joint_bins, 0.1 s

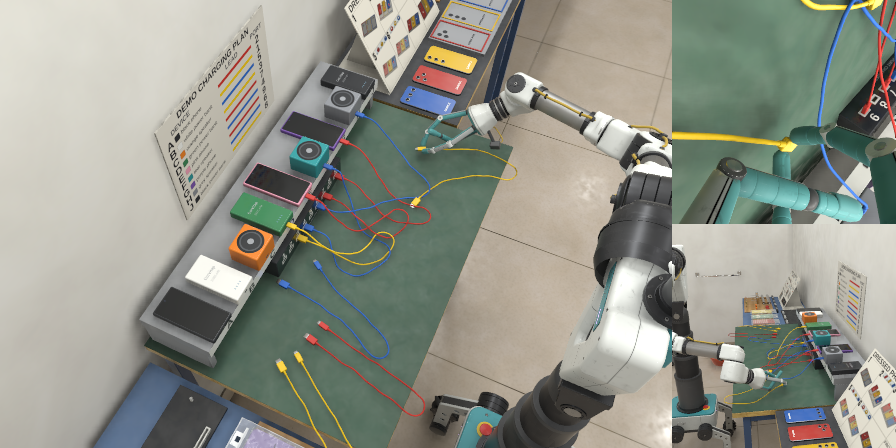R joints -12 55 17 80 110 -57 -72, 517 -562 30, 69 48 -54, 44 31 84, 39, tips 0 53 154, 12 5 201, -10 3 200. Torso joints 433. Base. Camera 223 572 1385, 25 -49 -83, -90 -44 -1

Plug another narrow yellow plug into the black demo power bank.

129 129 128 127 130 120 122 35 128 128 128 128 128 128 128 128 128 128 128 128 128
